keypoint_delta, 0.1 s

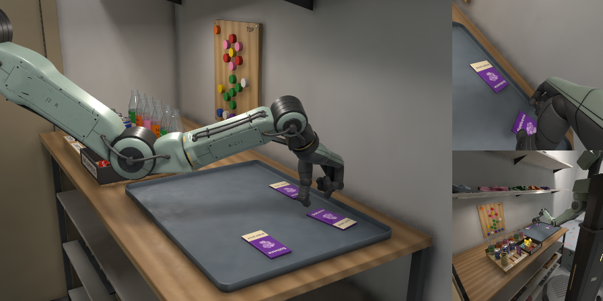R 220 481 1097, 4 100 -4, 75 0 66, 38, tips 20 17 138, 20 96 140, 8 52 90, -13 48 80. Base. Camera 523, 0 31 95, 100 0 0

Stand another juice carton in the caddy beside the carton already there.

R500511498496501497502501503t500499501i500500500m500500500r500500499 B500500500
